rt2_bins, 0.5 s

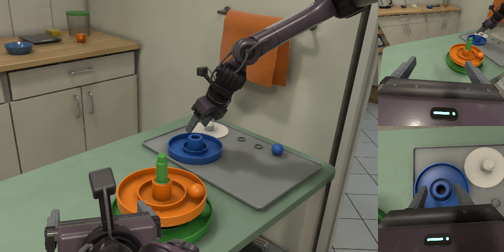R 498 -506 97, 43 -28 -86, -55 -84 0, 62. L 562 118 227, 43 -85 -29, -90 -44 -5, 110. Base. Camera 381 540 573, 12 -90 -42, -99 -15 4

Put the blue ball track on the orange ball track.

0 131 126 106 128 128 128 112 128 128 128 128 128 128 0 128 128 128
